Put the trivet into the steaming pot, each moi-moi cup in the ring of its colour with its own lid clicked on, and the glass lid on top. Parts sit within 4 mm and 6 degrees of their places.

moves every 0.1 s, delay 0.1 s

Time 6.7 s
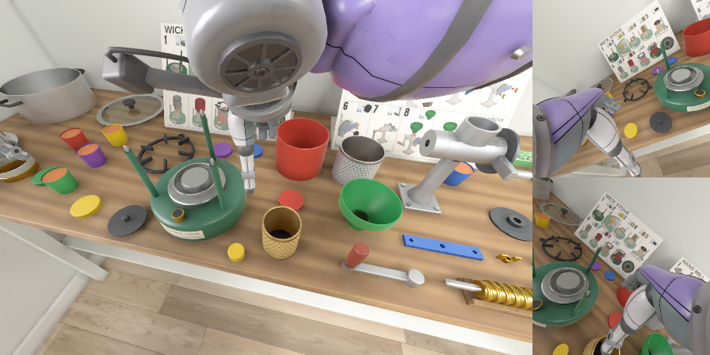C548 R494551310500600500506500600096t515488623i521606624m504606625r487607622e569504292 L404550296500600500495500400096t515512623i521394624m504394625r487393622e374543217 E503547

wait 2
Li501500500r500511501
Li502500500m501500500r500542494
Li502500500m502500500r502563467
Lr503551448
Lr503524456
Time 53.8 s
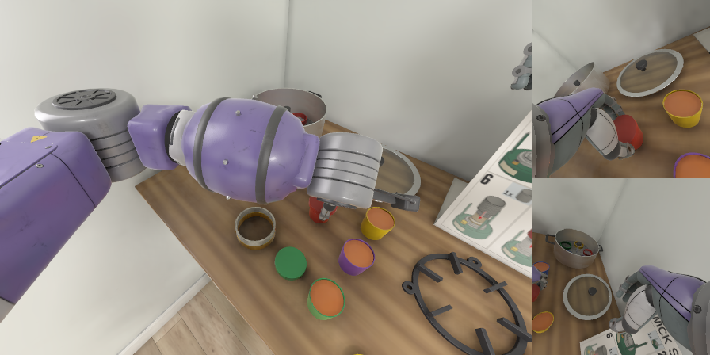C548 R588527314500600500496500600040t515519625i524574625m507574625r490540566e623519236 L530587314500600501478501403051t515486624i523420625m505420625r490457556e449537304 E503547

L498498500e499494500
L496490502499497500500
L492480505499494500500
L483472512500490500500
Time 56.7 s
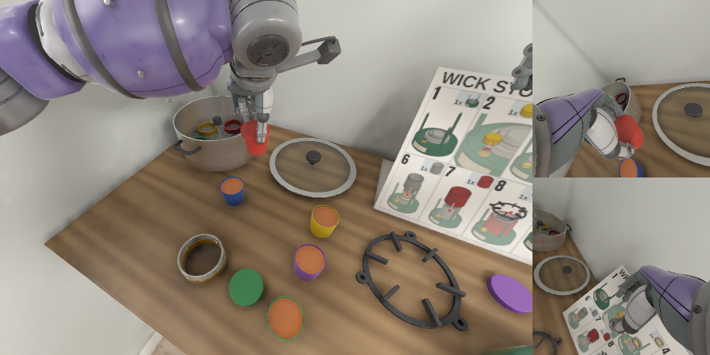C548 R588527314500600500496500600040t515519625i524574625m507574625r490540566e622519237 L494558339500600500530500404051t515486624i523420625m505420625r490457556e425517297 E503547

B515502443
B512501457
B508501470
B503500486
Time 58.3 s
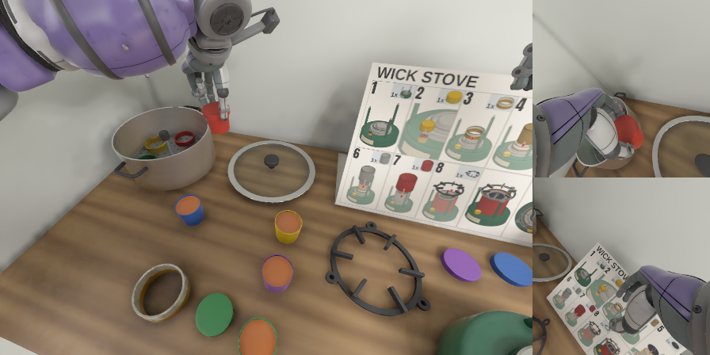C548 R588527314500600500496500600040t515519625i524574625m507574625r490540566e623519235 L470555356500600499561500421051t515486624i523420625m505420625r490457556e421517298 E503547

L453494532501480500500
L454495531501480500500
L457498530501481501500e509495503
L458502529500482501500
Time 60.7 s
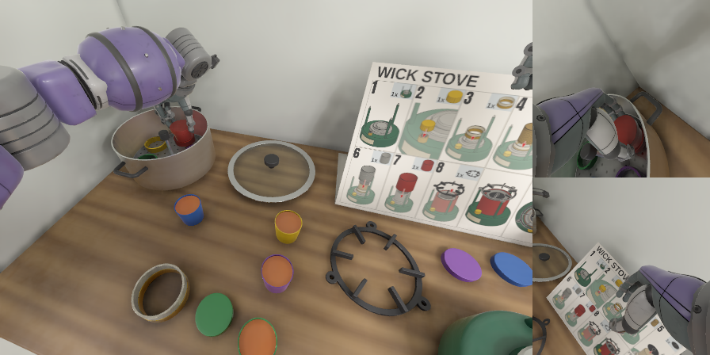C548 R588527314500600500496500600040t515519625i524574625m507574625r490540566e623519235 L439581378500600500591500458053t515488624i524420625m506420625r490457556e426529300 E503547

hold
Lt498510499i500493500m500495500
hold
Lt498510500m501494501
L500501500t499505500i499497500m500496500
Lt500499500i498500500m499499500
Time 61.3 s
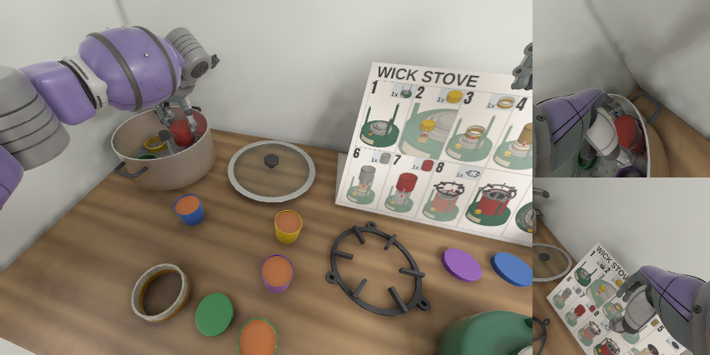C548 R588527313500600500496500600040t515519625i524574625m507574625r490540566e623519235 L439581378500600500591500458067t513496624i524413625m506415625r490457556e426529300 E503547

Lt501495500i498501500m498501499
Li498502500m498501500
Lt501496500
hold
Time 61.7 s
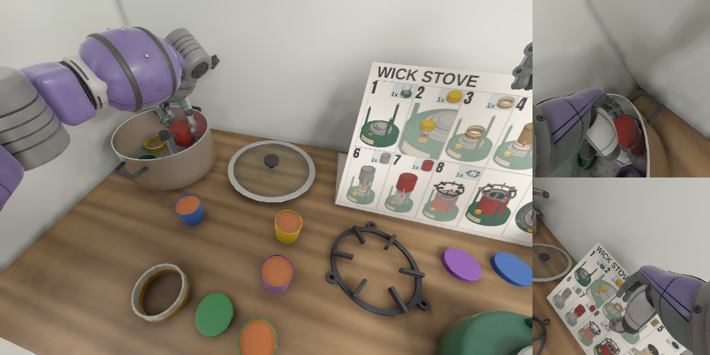C548 R588527314500600500496500600040t515519625i524574625m507574625r490540566e623519235 L439582378500600500591500458064t513493624i522414625m504414625r490457556e426530300 E503547

hold
hold
L500489500500503500500
L501477498500507500500t500500501
L506464494500511500500
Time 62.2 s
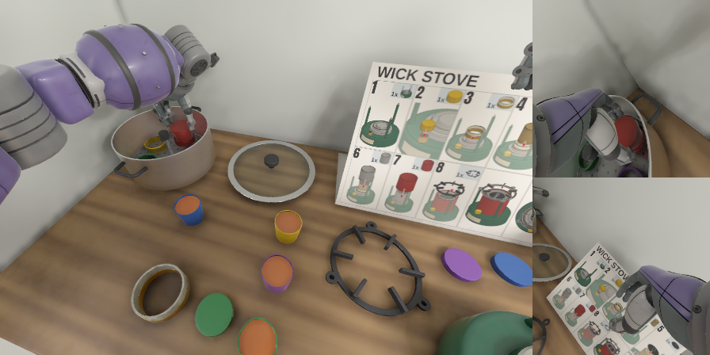C548 R588527313500600500496500600040t515519625i524574625m507574625r490540566e623519235 L439579378500600500590500456063t514492624i521414625m504414625r490457556e425529300 E503547

L512461487499514500500
L522466477499516500500
L529478469500517500500e480489490
L534491464500517500500e483493491
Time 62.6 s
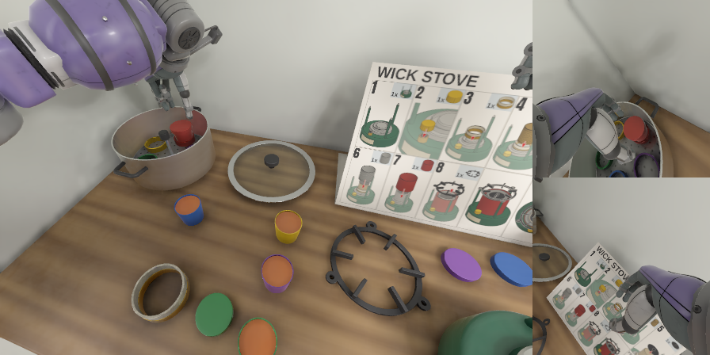C548 R588527314500600500496500600040t515519625i524574625m507574625r490540566e623519235 L446565370500600500579500438063t514492625i521414625m504414625r490457556e418523297 E503547

L536500462499517500500e487499493
L537507461499516500500e492503496
L537508461499516500500e496503498
L537508461499516500500e498502499
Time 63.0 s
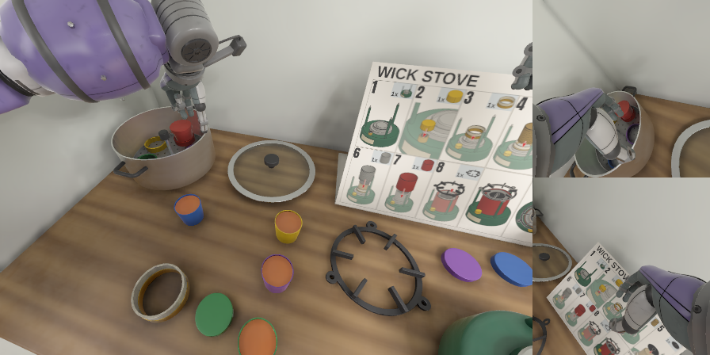C548 R588527313500600500496500600040t515519625i524574625m507574625r490540566e623519235 L461564354499600501561501421063t514492625i521414625m504414625r490457556e412521294 E503547

L537508461499517499500e502502501
L537509461499517499500
L536510462499516500500
L535512464499516500500
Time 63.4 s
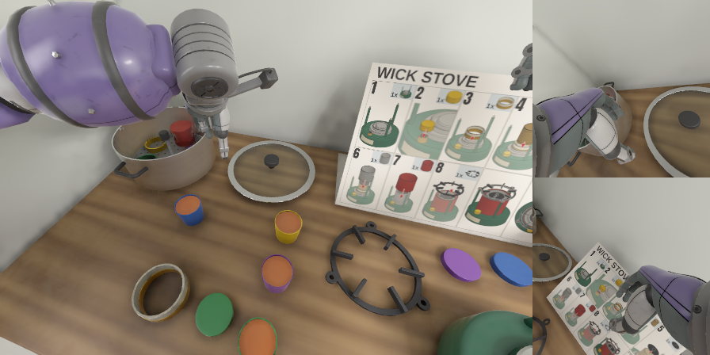C548 R588527314500600500496500600040t515519625i524574625m507574625r490540566e623519235 L476568338500600501540501408063t514492625i521414625m504414625r490457556e413523294 E503547

L531514468499515500500
L522516477499512499500
L514516486499508499500
L506511493500504500500e501503501
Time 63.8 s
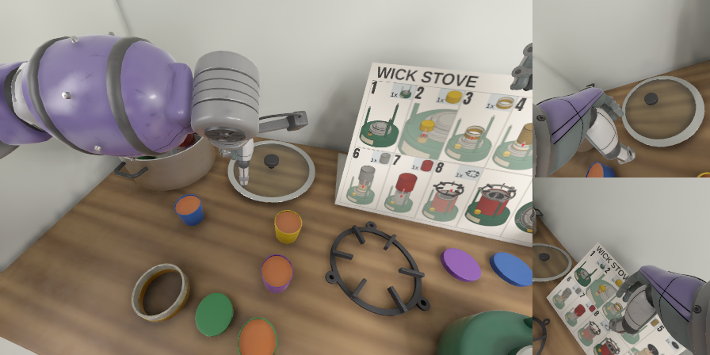C548 R588527314500600500496500600040t515519625i524574625m507574625r490540566e623519235 L487574326500600500522500402063t514492625i521414625m504414625r490457556e417526297 E503547

hold
hold
hold
B497502500
B488507500
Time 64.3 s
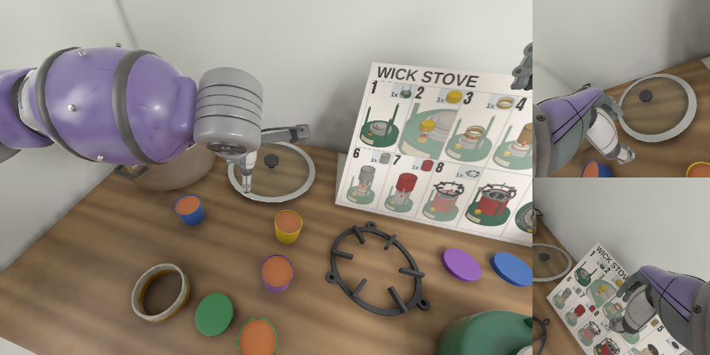C548 R588527314500600500496500600040t515519625i524574625m507574625r490540566e623519235 L488576325500600500520500402063t514492625i521414625m504414625r490457556e417527297 E503547

B476515499
L498499497 B464522499
B454528499
B447532499
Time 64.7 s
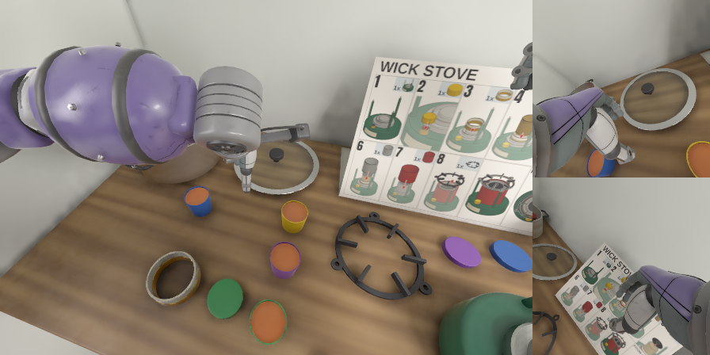C548 R588528314500600500496500600040t515519625i524574625m507574625r490540566e622519235 L488576325500600500520500402063t514492625i521414625m504414625r490457556e417527296 E503547

B446533498
B449531498
B455528498
B464522499
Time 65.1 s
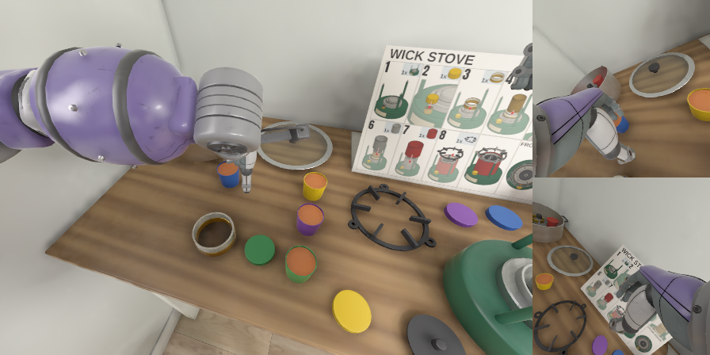C548 R588527314500600500496500600040t515519625i524574625m507574625r490540566e623519236 L488576325500600500520500402063t514492625i521414625m504414625r490457556e418527297 E503547

B476515499
B488507500
hold
hold
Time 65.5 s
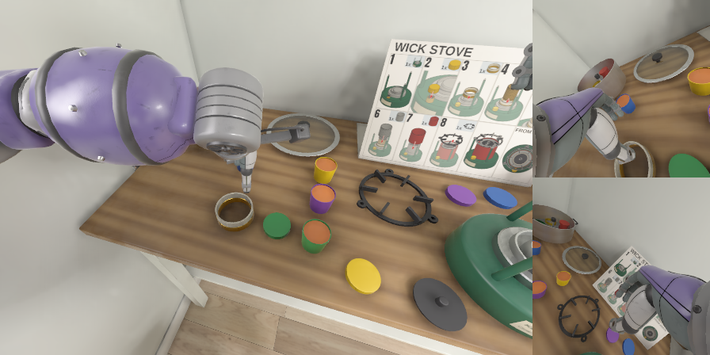C548 R588527314500600500496500600040t515519625i524574625m507574625r490540566e623519236 L488576325500600501520501402063t514492625i521414625m504414625r490457556e418527298 E503547

hold
hold
hold
hold
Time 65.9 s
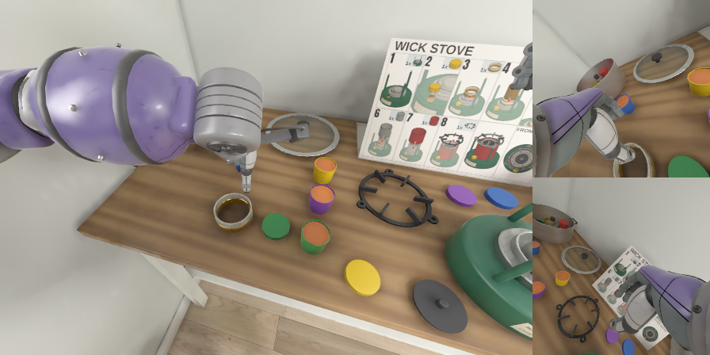C548 R588527314500600500496500600040t515519625i524574625m507574625r490540566e623519235 L488576325500600500520500402063t514492625i521414625m504414625r490457556e417527297 E503547

hold
L507505493500505500500t501504500i502496500m502496500r500503510
L513510486500510500500
L520515479500514500500
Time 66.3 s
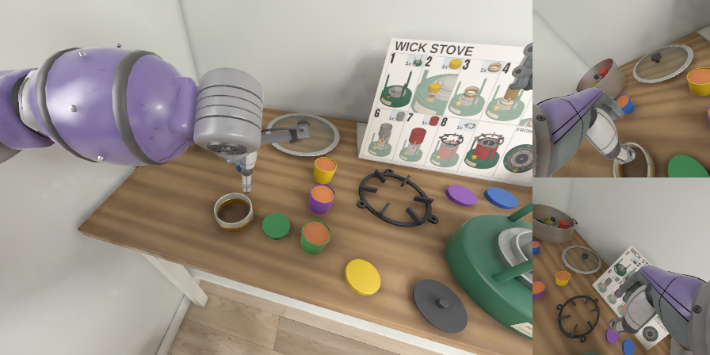C548 R588527314500600500496500600040t515519625i524574625m507574625r490540566e623519235 L489576324500600500518500402064t514493625i522414625m505413625r490458558e418527297 E503547

L524517476500516500500
L526519473499518500500
L524518474499517500500
L521516478500514499500e511507504
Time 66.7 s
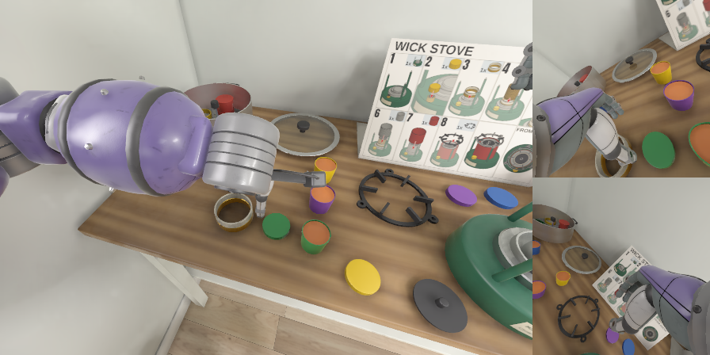C548 R588527314500600500496500600040t515519625i524574625m507574625r490540566e623519235 L498583314499600500495500400070t515496625i523411625m506410625r490460566e422531299 E503547

L515512484500511499500
L509506491
hold
L500500500500500500500
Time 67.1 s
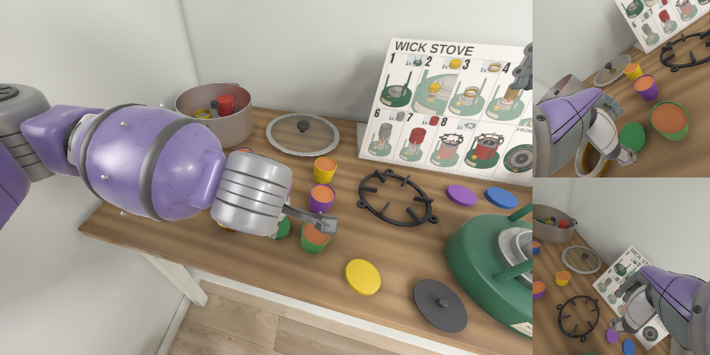C548 R588527314500600500496500600040t515519625i524574625m507574625r490540566e623519235 L505588307500600500479500402070t515496625i523411625m506410625r490460566e426534300 E503547

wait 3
L500500501
L500500502
hold
hold
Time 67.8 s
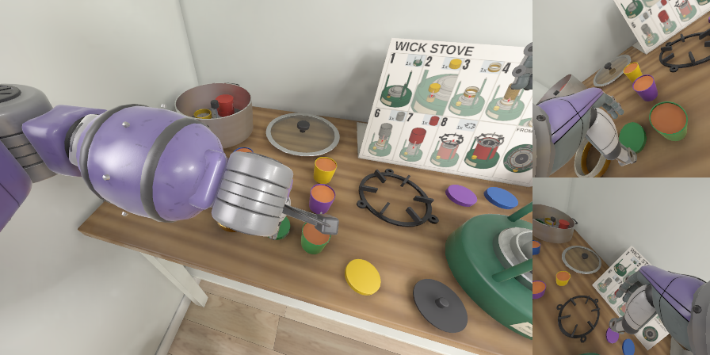C548 R588527314500600500496500600040t515519625i524574625m507574625r490540566e623519235 L505588307500600500479500402070t515496625i523411625m506410625r490460566e426534300 E503547

hold
L500510499500498500500
L500519499500497500500
L500522499500497500500
